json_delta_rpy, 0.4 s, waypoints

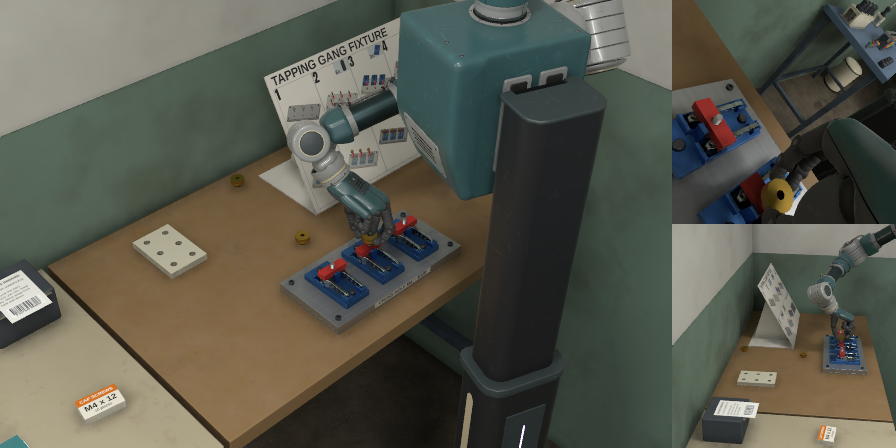R 306 62 86, -4 -2 -100, -69 -72 5, 22, tips 15 28 124, 24 65 125, 6 65 125, -10 43 56, -22 42 50. Base. Camera -883 628 1159, 72 -30 -62, -39 -92 0

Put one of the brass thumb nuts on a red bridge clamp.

{"arm": {"position": {"x": 1.0, "y": -0.6, "z": -0.7}, "rotation": {"roll": 0.8, "pitch": 0.4, "yaw": -55.3}, "grip": 0.07, "thumb": {"thumb_x": 2.9, "thumb_y": 17.1, "thumb_z": -5.0}, "index": {"index_x": -1.7, "index_y": -11.3, "index_z": -3.0}, "middle": {"middle_x": 0.0, "middle_y": -6.6, "middle_z": -2.1}, "ring": {"ring_x": -0.1, "ring_y": -0.6, "ring_z": 0.2}, "little": {"little_x": 0.5, "little_y": -0.3, "little_z": 0.6}}, "base": {"forward": -0.1, "left": 0.1, "turn_left": 0.0}}
